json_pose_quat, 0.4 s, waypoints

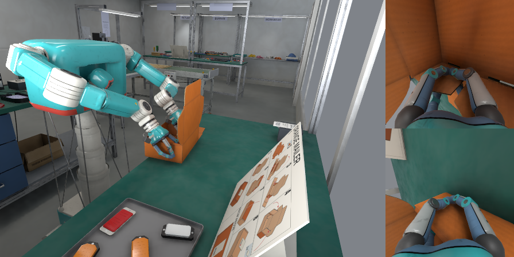R 565 -115 34, 66 2 -75, -62 59 -52, 17, tips 0 -4 123, 7 0 123, 0 26 120, -21 0 121. L 530 136 30, 66 5 -75, -50 -71 -50, 1, tips 0 6 122, 7 0 123, 0 -8 123, -7 0 122. Base. Camera 933 -836 475, -34 86 -37, 92 39 5
{"right": {"position": [0.565, -0.115, 0.034], "rotation": [0.317, -0.427, 0.833, -0.150], "gripper": 0.017, "thumb": [0.000, -0.004, 0.123], "index": [0.007, 0.000, 0.123], "middle": [0.000, 0.026, 0.120], "ring": [-0.021, 0.000, 0.121]}, "left": {"position": [0.530, 0.136, 0.030], "rotation": [0.158, -0.867, 0.348, -0.319], "gripper": 0.001, "thumb": [0.000, 0.006, 0.122], "index": [0.007, 0.000, 0.123], "middle": [0.000, -0.008, 0.123], "ring": [-0.007, 0.000, 0.122]}, "base": [0.000, 0.000, 0.000]}

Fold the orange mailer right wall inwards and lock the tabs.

{"right": {"position": [0.563, -0.109, 0.042], "rotation": [0.323, -0.419, 0.832, -0.165], "gripper": 0.000, "thumb": [0.000, 0.021, 0.104], "index": [-0.026, 0.000, 0.095], "middle": [0.000, 0.002, 0.109], "ring": [0.007, 0.000, 0.104]}, "left": {"position": [0.530, 0.137, 0.026], "rotation": [0.157, -0.868, 0.347, -0.319], "gripper": 0.000, "thumb": [0.000, -0.015, 0.107], "index": [-0.024, 0.001, 0.094], "middle": [0.000, 0.024, 0.096], "ring": [0.023, 0.000, 0.096]}}
